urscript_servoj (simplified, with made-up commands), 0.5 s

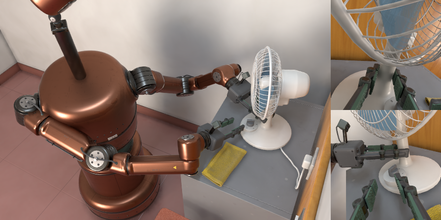R joints 97 -20 -43 37 -72 52 -66, 428 560 872, -39 87 -31, 91 41 0, 44. L joints -15 35 75 121 -106 55 -12, 436 692 890, 92 34 -21, 35 -94 0, 33. Torso joints 142. Camera 1184 144 1839, -69 13 -71, 26 96 -9
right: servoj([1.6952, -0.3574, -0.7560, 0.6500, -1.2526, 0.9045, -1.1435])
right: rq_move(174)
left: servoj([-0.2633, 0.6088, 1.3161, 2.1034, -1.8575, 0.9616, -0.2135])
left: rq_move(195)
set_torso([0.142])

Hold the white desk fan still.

right: servoj([1.6923, -0.3555, -0.7571, 0.6546, -1.2539, 0.9033, -1.1422])
left: servoj([-0.2773, 0.5453, 1.3207, 2.1933, -1.8590, 0.9505, -0.1953])
left: rq_move(255)
